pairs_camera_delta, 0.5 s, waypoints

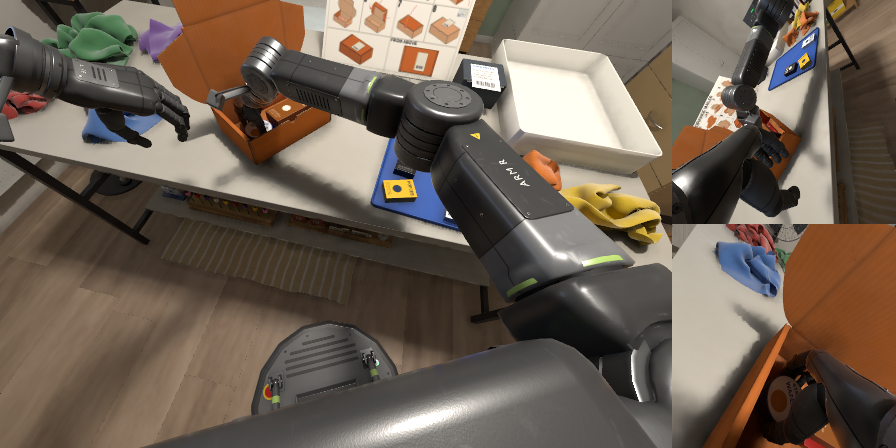R -207 -241 625, -4 47 88, -67 -67 33, 68, tips 15 3 124, 21 85 125, 3 88 125, -13 83 121, -27 90 109. L -304 -152 426, -13 27 96, -92 34 -22, 42, tips 15 -18 124, 21 -75 125, 4 -75 125, -12 -75 121, -28 -77 109. Base. Camera 1246, 4 -47 -88

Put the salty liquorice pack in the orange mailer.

R: position x=+0 y=+0 z=+0 grip=+21 thumb thumb_x=+0 thumb_y=-10 thumb_z=+0 index index_x=+0 index_y=+14 index_z=+0 middle middle_x=+1 middle_y=+11 middle_z=+0 ring ring_x=+0 ring_y=+16 ring_z=+0 little little_x=+0 little_y=+10 little_z=-4 | L: position x=+0 y=+0 z=+0 thumb thumb_x=+0 thumb_y=+0 thumb_z=+0 index index_x=+0 index_y=+0 index_z=+0 middle middle_x=+0 middle_y=+1 middle_z=+0 ring ring_x=+0 ring_y=+0 ring_z=+0 little little_x=+0 little_y=+0 little_z=+0 | base forward=+0 left=+0 turn_left=+0.0
